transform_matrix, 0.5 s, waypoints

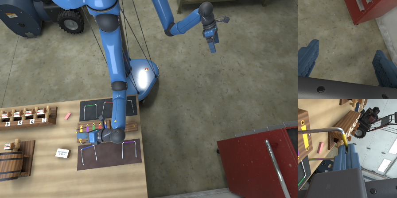R 180 -747 152, -86 -41 -30, -9 -46 88, 4. L 606 98 206, 62 -14 -77, 4 -98 21, 94. Base. Camera 545 -663 964, -16 31 -94, 88 48 0
right matrix: 0.505 -0.091 -0.858 0.180 -0.786 -0.460 -0.414 -0.747 -0.357 0.883 -0.304 0.152; gripper: 0.004
left matrix: 0.781 0.045 0.623 0.606 0.167 -0.976 -0.140 0.098 0.602 0.214 -0.770 0.206; gripper: 0.094
base: 0.000 0.000 0.000

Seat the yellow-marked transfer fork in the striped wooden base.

right matrix: 0.218 -0.087 -0.972 0.129 -0.975 -0.071 -0.212 -0.731 -0.051 0.994 -0.100 0.130; gripper: 0.000
left matrix: 0.781 0.045 0.623 0.606 0.167 -0.976 -0.140 0.098 0.602 0.213 -0.770 0.206
